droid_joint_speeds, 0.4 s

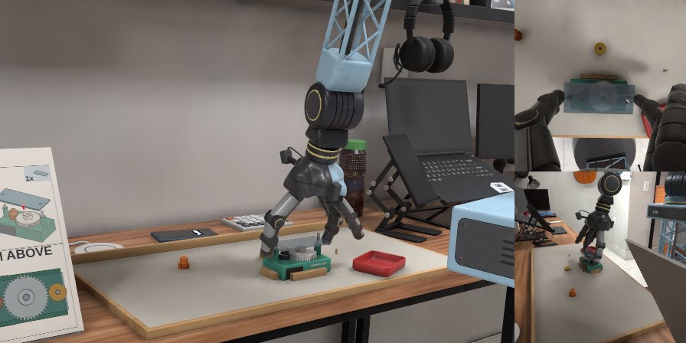R joints -10 31 -11 132 24 1 78, 612 -17 82, 28 -8 -96, -19 -98 3, 122, tips 0 -75 176, 30 121 161, 0 71 178, -30 124 157. Torso joints 477. Base. Camera -202 962 422, 68 -71 -16, -72 -70 5

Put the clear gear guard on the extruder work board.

[0.00, 0.00, 0.00, 0.00, 0.00, 0.00, 0.00, 0.32, 0.000, 0.046, 0.002, 0.000, -0.031, 0.026, 0.000, -0.063, 0.000, 0.000, -0.028, 0.019, 0.000, 0.000, 0.000, 0.000]
